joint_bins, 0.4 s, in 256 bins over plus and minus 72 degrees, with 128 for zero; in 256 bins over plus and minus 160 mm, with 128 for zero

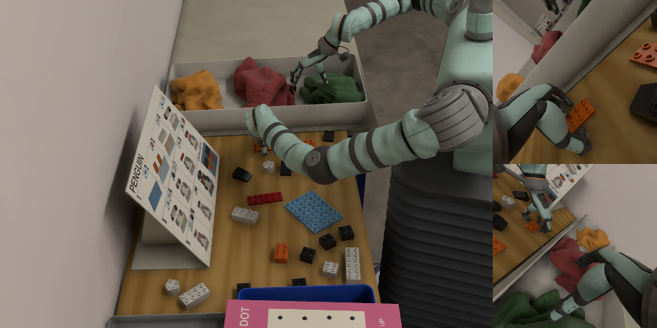R joints 46 70 -49 119 69 -70 65, 481 -231 120, -1 0 -100, 95 30 -1, 81, tips 13 -10 103, 18 89 104, 3 90 105. L joints 58 14 -48 56 79 -60 -10, 566 -29 0, 0 -1 -100, -46 89 -1, 28, tips 13 -11 91, 13 -67 92, 5 -37 62. Torso joints 266. Base. Camera 65 1219 1083, 31 -70 -65, -93 -36 -7

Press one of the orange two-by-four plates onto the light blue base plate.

128 128 128 127 128 128 127 255 128 128 128 128 128 128 128 128 128 127 127 128 124 128 132 123 90 128 128 128 128 128 128 128 128 128 128 128 128 128
